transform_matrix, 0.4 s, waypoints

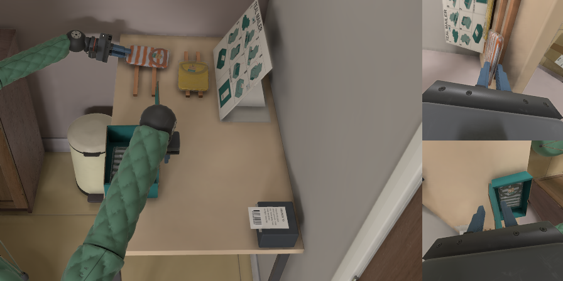R 746 0 1033, 2 26 -97, -100 5 0, 36. L 679 746 812, 97 -15 -21, -21 3 -98, 15. Camera 679 -881 2097, 16 65 -74, 99 -14 8
right matrix: -0.048 -0.999 0.016 0.746 -0.964 0.051 0.261 0.000 -0.261 -0.003 -0.965 1.033; gripper: 0.036
left matrix: -0.150 -0.209 0.966 0.679 -0.989 0.033 -0.146 0.746 -0.001 -0.977 -0.212 0.812; gripper: 0.015

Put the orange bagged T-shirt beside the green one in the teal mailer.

right matrix: -0.049 -0.999 0.018 0.746 -0.964 0.052 0.260 0.000 -0.261 -0.005 -0.965 1.032
left matrix: -0.158 -0.207 0.966 0.668 -0.987 0.036 -0.154 0.709 -0.003 -0.978 -0.210 0.879; gripper: 0.000
